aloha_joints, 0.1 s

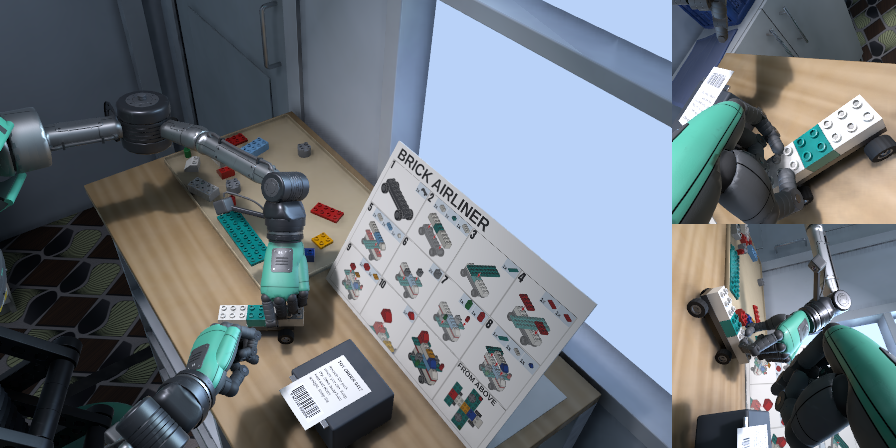R joints 49 60 -34 116 104 -44 -74, 533 -113 963, 61 35 -71, -14 93 34, 0, tips 21 44 80, 17 48 125, 6 44 75, -10 40 66, -22 39 60. L joints 93 31 -82 75 113 -69 -57, 561 37 875, 0 -1 -100, 8 100 -1, 8, tips 18 -31 105, 18 -63 106, 7 -45 62, -10 -43 56, -22 -42 51. Torso joints 187. Base. Camera 622 -628 1717, 4 72 -69, 100 -6 0
[1.621, 0.537, -1.435, 1.307, 1.969, -1.205, -0.987, 0.09, 0.018, -0.031, 0.105, 0.018, -0.063, 0.106, 0.007, -0.045, 0.062, -0.010, -0.043, 0.056, -0.022, -0.042, 0.051, 0.864, 1.051, -0.594, 2.021, 1.810, -0.775, -1.293, 0.00, 0.021, 0.044, 0.080, 0.017, 0.048, 0.125, 0.006, 0.044, 0.075, -0.010, 0.040, 0.066, -0.022, 0.039, 0.060, 0.187, 0.000, 0.000, 0.000]

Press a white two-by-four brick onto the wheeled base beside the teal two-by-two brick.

[1.623, 0.539, -1.432, 1.315, 1.964, -1.210, -0.979, 0.00, 0.019, -0.040, 0.102, 0.020, -0.054, 0.103, 0.007, -0.045, 0.062, -0.010, -0.043, 0.056, -0.021, -0.042, 0.051, 0.866, 1.053, -0.592, 2.025, 1.810, -0.776, -1.289, 0.00, 0.021, 0.044, 0.080, 0.017, 0.048, 0.125, 0.006, 0.044, 0.075, -0.010, 0.040, 0.066, -0.022, 0.039, 0.060, 0.187, 0.000, 0.000, 0.000]
